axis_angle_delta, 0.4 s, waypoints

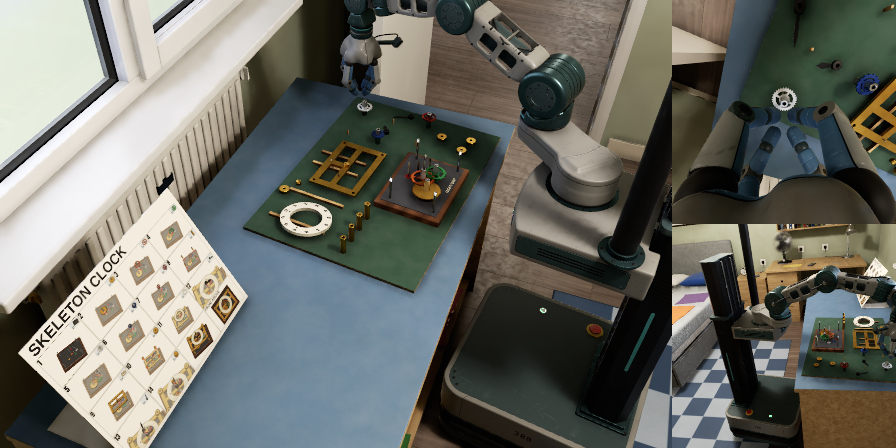R 725 -184 102, 0 0 -100, 23 97 0, 19, tips 0 -19 157, 19 0 158, 0 19 157, -19 0 158. Base. Camera -13 1253 1139, 35 -62 -70, -87 -49 0

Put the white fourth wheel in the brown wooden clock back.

position: -0.8 -0.5 -2.0; gripper: 2.3; thumb: 0.0 -0.2 0.0; index: 0.2 0.0 0.0; middle: 0.0 0.2 0.0; ring: -0.2 0.0 0.0
base: 0.0 0.0 0.0
